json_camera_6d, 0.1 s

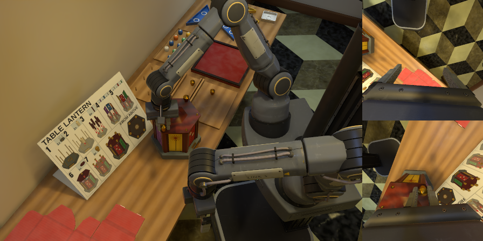R -65 22 1227, 1 62 78, -99 10 -7, 24. L 50 240 908, 0 61 79, 20 77 -60, 110. Base. Camera 1987, 0 -61 -79
{"right": {"position": [-0.065, 0.022, 1.227], "rotation": [0.122, 0.778, -0.616, -0.992, 0.103, -0.067], "gripper": 0.024}, "left": {"position": [0.050, 0.240, 0.908], "rotation": [0.981, -0.157, 0.119, 0.196, 0.774, -0.602], "gripper": 0.110}, "base": [0.000, 0.000, 0.000]}

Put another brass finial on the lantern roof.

{"right": {"position": [-0.065, 0.023, 1.229], "rotation": [0.523, 0.668, -0.530, -0.852, 0.420, -0.312], "gripper": 0.038}, "left": {"position": [0.050, 0.240, 0.908], "rotation": [0.981, -0.156, 0.119, 0.196, 0.774, -0.602], "gripper": 0.110}, "base": [0.000, 0.000, 0.000]}
